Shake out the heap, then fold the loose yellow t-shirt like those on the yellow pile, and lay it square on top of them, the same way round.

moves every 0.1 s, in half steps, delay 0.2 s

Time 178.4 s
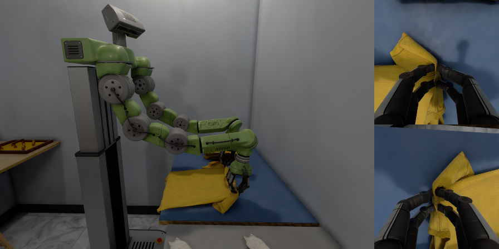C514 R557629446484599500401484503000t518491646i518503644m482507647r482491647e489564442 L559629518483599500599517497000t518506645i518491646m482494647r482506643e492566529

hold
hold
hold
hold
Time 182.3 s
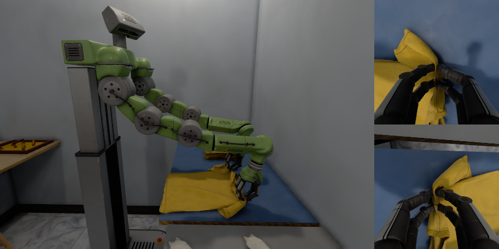C514 R561631436474596501404474504000t518491646i518503644m482507647r482491647e501556437 L564631507474596501596526497000t518506645i518491646m482494647r482505643e506555522

R496496500e504508498 L494496502e504510498
Re504504498 Le504504498
Re506500498 Le506500498
Re506498498 Le506498498
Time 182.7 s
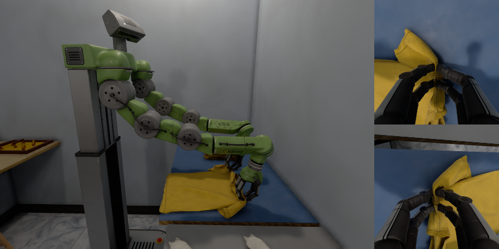C514 R561631436474596501404474504000t518491646i518503644m482507647r482491647e500560437 L564631507474596501596526497000t518506645i518491646m482494647r482505643e505559522

Re506498498 Le506498498
Re506498498 Le506498498
Re504506500 Le502508500
hold
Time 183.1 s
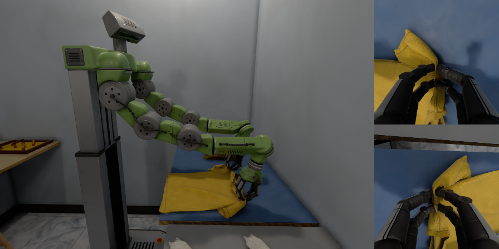C514 R561631436474596501404473504000t518491646i518503644m482507647r482491647e500560437 L564631507474596501596526497000t518506645i518491646m482494647r482506643e505559522

hold
hold
hold
hold
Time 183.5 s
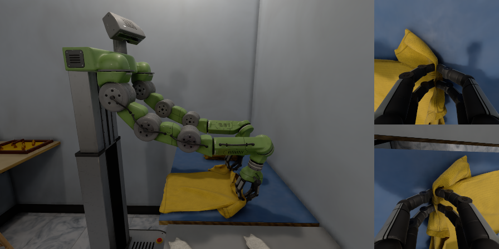C514 R561631436473596501404473504000t518491646i518503644m482507647r482491647e500561437 L564631507474596501596526497000t518506645i518491646m482494647r482506643e505561522

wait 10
R496496500 L496496502
Re504506500 Le502508500
Re502514500 Le502518500
Re502518500 Le502524498
Re504516498 Le504520498
R496496502e506514498 L496496500e504516498
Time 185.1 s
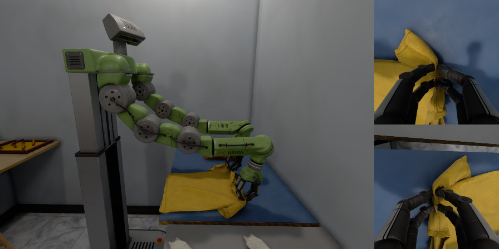C514 R561631436474596501404474504000t518491646i518503644m482507647r482491647e500564437 L564631507474596501596526497000t518506645i518491646m482494647r482505643e504565523

Re506508498 Le504510498
Re506504498 Le504506498
R496498500e506502498 Le504504500
Re506502498 Le504502500
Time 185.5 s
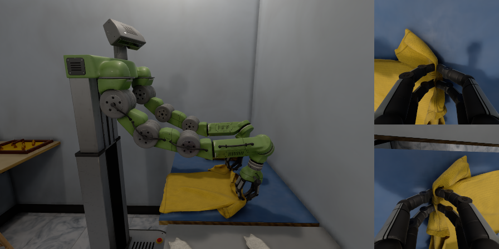C514 R561630436474596501404474504000t518491646i518503644m482507647r482491647e500567437 L564631507474597501596526497000t518506645i518491646m482494647r482506643e504569522

Re506500498 Le504500500
Re506500498 Le504498500
hold
hold
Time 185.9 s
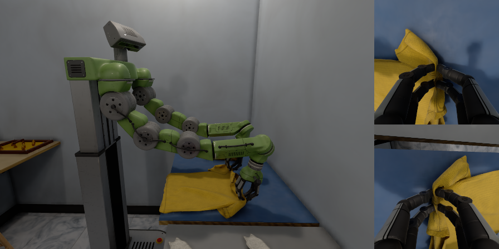C514 R561630436474596501404474504000t518491646i518503644m482507647r482491647e500568437 L564631507474596501596526497000t518506645i518491646m482494647r482506643e504570522

hold
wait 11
R504508492500500504500 L506508494502500506500
R513516484500500508500 L512516486502500510500
R510512486502500508500 L508510488
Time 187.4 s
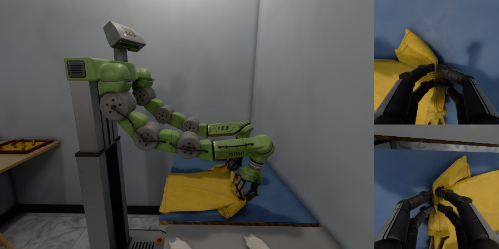C514 R561631436473596501404473504000t518491646i518503644m482507647r482491647e501567437 L564631507473596501596527497000t518506645i518491646m482494647r482505643e506567522

hold
hold
R492494502498500498500
hold
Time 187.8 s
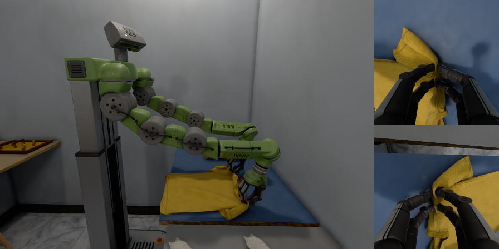C514 R564633433469595502405469504000t518491646i518503644m482507647r482491647e506563436 L567633505469595502595531497000t518506645i518491646m482494647r482505643e511559520

hold
hold
hold
L492496502
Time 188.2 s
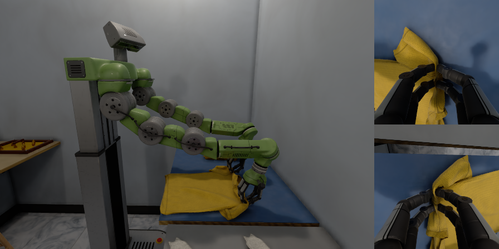C514 R563633434469595501405469504000t518491646i518503644m482507647r482491647e505564436 L566633505469595502595531497000t518506645i518491646m482494647r482505643e510560520

L490494502
hold
hold
hold
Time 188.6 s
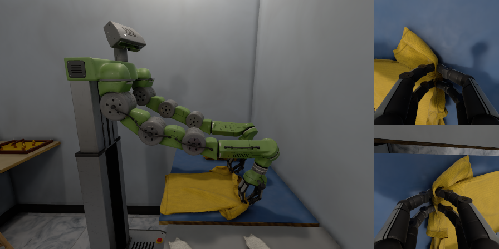C514 R563633434469595501405469504000t518491646i518503644m482507647r482491647e505564436 L566633505469595501595531497000t518506645i518491646m482494647r482505643e510561520

hold
hold
Re502508500 Le498518502
Re502516500 Le496534502
R494496502e502518500 L492496504e498534502
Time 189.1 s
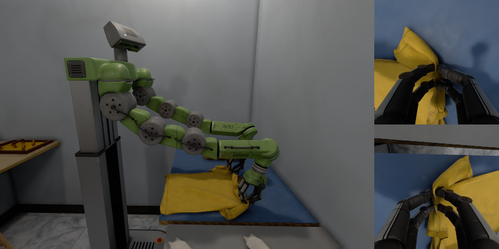C514 R563633434470595501405470504000t518491646i518503644m482507647r482491647e505564436 L566633505470595501595530497000t518506645i518491646m482494647r482505643e509563521

Re504512500 L494494502e502524500
Re504514498 Le502522500
R494500500e504514498 L494498502e504518500
Re506508498 Le504512500
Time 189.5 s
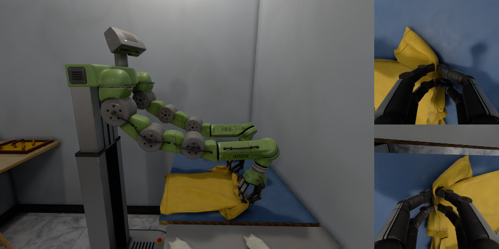C514 R563633434470595501405470504000t518491646i518503644m482507647r482491647e504569436 L566633505470595501595530497000t518506645i518491646m482494647r482505643e509570521

Re506504498 L494498502e504508500
Re506502498 L494498502e504504500
Re506500498 Le504500500
hold
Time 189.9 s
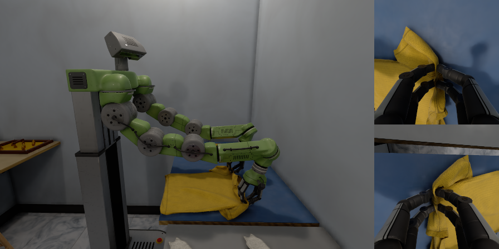C514 R563633434469595501405469504000t518491646i518503644m482507647r482491647e504571436 L566633505469595502595531497000t518506645i518491646m482494647r482505643e509573521

hold
hold
R504506496500500504500 L502504498500500504500
R510510492500500506500 L508510494500500506500e530438493
R510510490500500506500 L506508494500500504500e532434493
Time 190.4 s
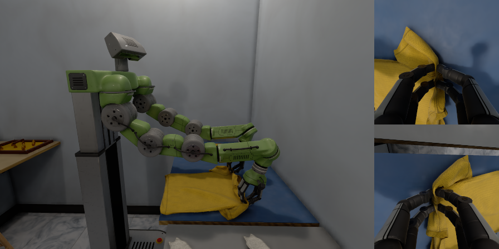C514 R563633434469595501405469504000t518491646i518503644m482507647r482491647e506570436 L566633505469595502595531497000t518506645i518491646m482494647r482505643e510571520

R504508494 L500506496500500502500e518440495
Le510456498
R492498500500500500500 L490496502
hold
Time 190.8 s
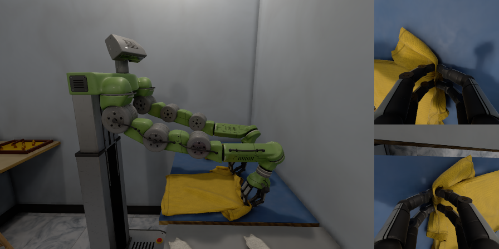C514 R566635432465594501406465504000t518491646i518503644m482507647r482491647e510566435 L568635504466594502594534497000t518506645i518491646m482494647r482505643e515559519

hold
hold
hold
R492498500
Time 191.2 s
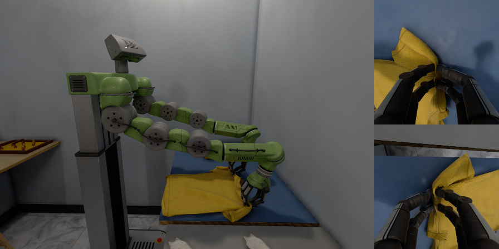C514 R566635432465594502406465504000t518491646i518503644m482507647r482491647e510566435 L568635504466594501594534497000t518506645i518491646m482494647r482505643e515559519

hold
hold
hold
R492494506 L492496506e494520504
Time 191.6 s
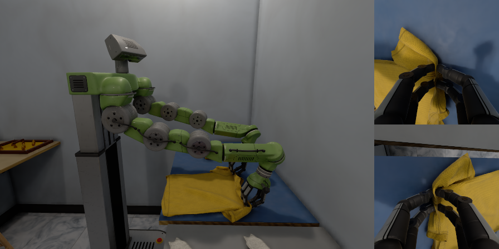C514 R566636432465594502406465504000t518491646i518503644m482507647r482491647e510566435 L568635504466594501594534497000t518506645i518491646m482494647r482505643e515559519

R490492510 L492494510500500498500e490542508
R490490514500502498500 L492492514498502496500
R489488518498502498500 L493490520498504496500
R489488524498504498500 L495488524498504496500
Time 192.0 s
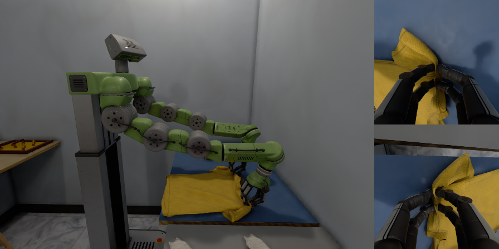C514 R565635433466594502406466504000t518491646i518503644m482507647r482491647e509568435 L568634505467594501594533497000t518506645i518491646m482494647r482505643e512567520

R489488528498504496500 L497488526498504494500
R489490528498504496500 L499492528498504492500
R489492528498504498500 L499494530498504494500
R491496528498504500500 L503496528498504496500
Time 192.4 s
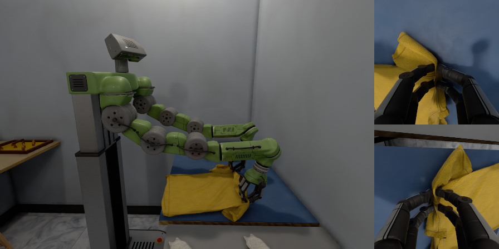C514 R564633438469595501405468507000t518491646i518503644m482507647r482491647e506571438 L569633509472596501596528493000t518506645i518491646m482494647r482506643e510574523

R495500528498504502500 L507500528500504496500
R499504526500504504500 L509504526500504498500
R501508524500502504500 L509506524500504498500
R501508520500502502500 L507508520
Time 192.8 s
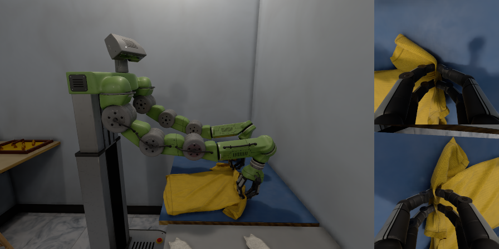C514 R564633444468595501406468510000t518491646i518503644m482507647r482491647e506571441 L571633515475597501596525490000t518506645i518491646m482494647r482506643e510574526

R501508518500502502500 L505508516498502498500
R500506512 L504504512
R498502508500502500500 L502502510
R496500504
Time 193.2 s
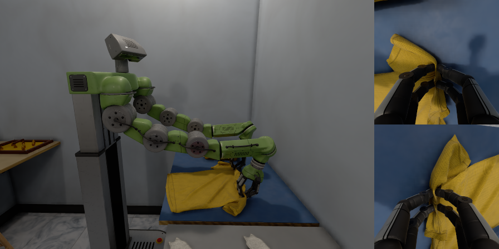C514 R565635448466594501407466511000t518491646i518503644m482507647r482491647e509568443 L573635519475597500596524488000t518506645i518491646m482494647r482505643e512572528

hold
hold
hold
hold
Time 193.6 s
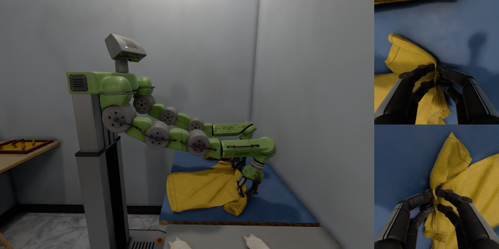C514 R566635449466594502407466512000t518491646i518503644m482507647r482491647e509568443 L574636520476597500596524488000t518506645i518491646m482494647r482505643e512571528

hold
R498498498500498498500
R502498498500496496500 L494498500502498498500
R506498498500494494500 L496498500
R510498498502494494500 L496498498502496500500
R516498497502492490500 L496498498502494500500
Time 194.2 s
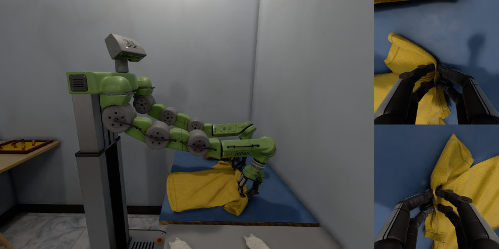C514 R567636449468595501406468509000t518491646i518503644m482507647r482491647e510568443 L574636520476597501597523489000t518506645i518491646m482494647r482505643e512572528

R520496495502490488500 L496498498502492500500
R520498495502488488500 L496498498502492500500
R520496495502488488500 L496498498502494500500
R518500497500490490500 L494500498502494500500
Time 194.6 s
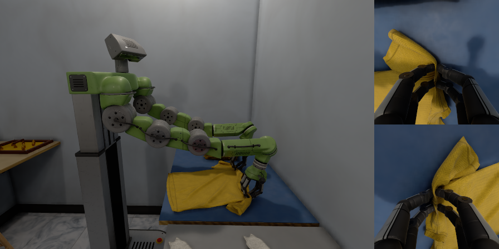C514 R572636448475597501403475502000t518491646i518503644m482507647r482491647e511567443 L575636519476597501597524495000t518506645i518491646m482494647r482505643e512570528

R516498497500492490500 L496498500502494500500
R510496496502494492500
R504500496502496494500 L494496500502496500500
R500498498500498496500
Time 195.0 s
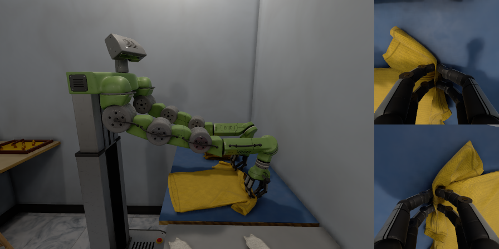C514 R577636447481598500402481496000t518491646i518503644m482507647r482491647e511565443 L575636519476597501597524499000t518506645i518491646m482494647r482505643e513568527

hold
hold
L494498502
hold
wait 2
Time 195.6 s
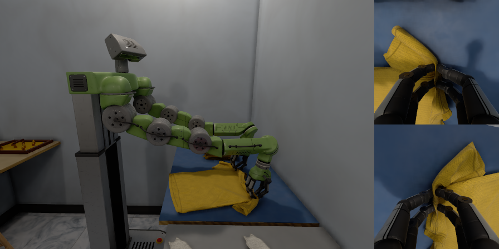C514 R578636447483598500402483495000t518491646i518503644m482507647r482491647e511566443 L575636519476597502597524500000t518506645i518491646m482494647r482505643e513568527

hold
Rt500542468i500451452m500447446r500555445 L494498502498500498500t500462469i500553449m500551447r500453457
R496498500500498498500t500520487i500473480m500468476r500534475 L496498502498500496500t500483488i500532477m500530476r500474483
R498498500500498494500t500487499i500511500m500506497r500496496 L498498502500500494500t500517500i500492498m500492497r500514502
R498498500500500492500t500472500i500534502m500531500r500471499 L500496502500500492500t500531501i500471500m500468500r500532503
R498498500500500492500t501469500i500540502m500536500r500467499 L500496500500500492500t500534502i500465501m500464500r500538504
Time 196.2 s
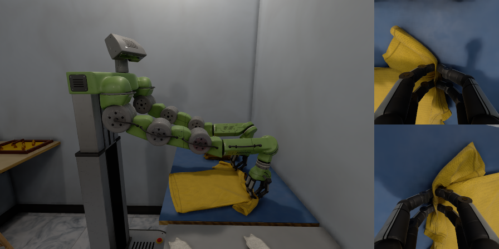C514 R578636447484599500402484494000t518490646i518503644m482507647r482491647e510567443 L575636519478597501597522500000t518507645i518492646m482493647r482505643e512571527

R502496502500500492500t501478501i500532502m500532501r500469501 L500496500498500490500t500523501i500471502m500470501r500529502
R502496502500500492500t500493500i500513500m500513500r500488500 L502496502498500490500t500507500i500488500m500488500r500511500
R502496502500500490500t500501500i500501500m500501500r500498500 L502498504500500490500t500499500i500498500m500499500r500501500
R500498500500500492500r500503500 L502496502500500490500i500501500
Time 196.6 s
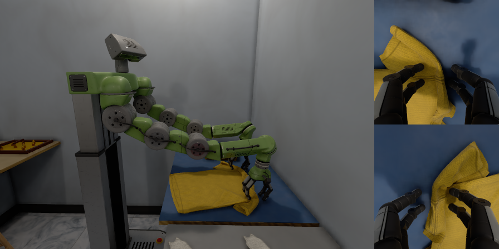C514 R579636447489599500401489495063t519460646i518539646m482540646r482460646e508573443 L577636519484599500599516500063t518540646i518461647m482461646r482539646e509577528

R500498500500500494500 L500498500498500492500
R500496500500500494500 L500498500498500494500i500501500r500499500
L500498500500500496500
R498498500
